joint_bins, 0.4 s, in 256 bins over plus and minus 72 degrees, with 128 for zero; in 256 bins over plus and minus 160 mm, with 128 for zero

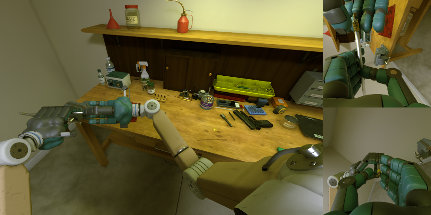R joints 24 4 86 84 -61 67, 626 28 294, 40 92 0, 64 -28 -72, 20, tips 0 -25 180, 43 21 184, 14 21 184, -14 21 184, -43 21 184. L joints 19 6 109 23 -65 -14, 670 140 249, 81 -36 -46, -42 19 -89, 0, tips 0 -29 148, 43 -48 185, 14 -48 185, -14 -48 185, -43 -48 185. Torso joints 687. Camera 96 -39 694, 67 -36 -65, -46 -89 0

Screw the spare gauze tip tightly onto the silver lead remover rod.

128 128 128 128 128 46 34 128 128 128 128 128 128 128 128 128 128 128 128 128 128 128 128 128 128 128 128 128 0 128 128 128 128 128 128 128 128 128 128 128 128 128 128 128 128
